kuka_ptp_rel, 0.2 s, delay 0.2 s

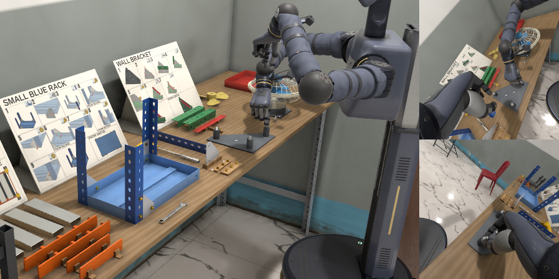R joints 77 44 -93 118 89 -45 -6, 389 -26 855, -16 9 -98, 22 97 6, 0, tips 15 37 124, 16 57 126, 7 44 67, -10 41 59, -21 41 53. L joints 96 52 -59 121 104 -82 14, 410 121 1123, 0 0 -100, -50 87 0, 8, tips 15 -30 124, 15 -64 126, 6 -44 74, -10 -40 66, -22 -39 60. Torso joints 634. Base. Camera 464 2002 1638, 6 -92 -39, -99 -9 5

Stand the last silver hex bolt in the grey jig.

R: GRIP(6.0)
R: SET_thumb({thumb_x 0.0, thumb_y -1.7, thumb_z -0.1})
R: SET_index({index_x 0.1, index_y 1.7, index_z -0.2})
R: SET_middle({middle_x 0.1, middle_y 0.1, middle_z 1.5})
R: SET_little({little_x -0.3, little_y -1.0, little_z 1.1})
L: GRIP(8.7)
